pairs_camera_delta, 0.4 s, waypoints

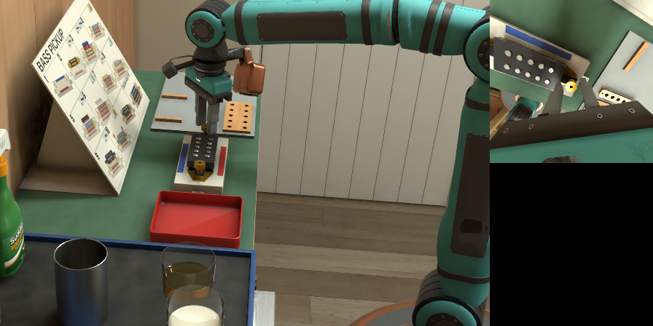R -81 -83 1720, -7 86 50, -57 -45 69, 33. Camera 858, 7 -86 -50

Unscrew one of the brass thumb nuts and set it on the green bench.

rotation rx=-0.4 ry=-0.4 rz=-0.4 grip=-25
